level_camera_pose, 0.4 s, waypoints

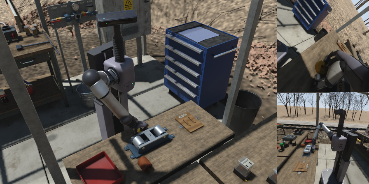R -29 1012 960, 0 100 0, 85 -1 52, 30, tips 13 10 91, 13 68 91, 5 36 62, -8 34 55. Base. Camera 1870, -3 59 81, 100 4 0
R493753490500600500585499552030t500500500i500500500m500500500r500500500 B500500500

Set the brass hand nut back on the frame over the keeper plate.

R493753490501600501585499552019t500506500i501491500m500500499
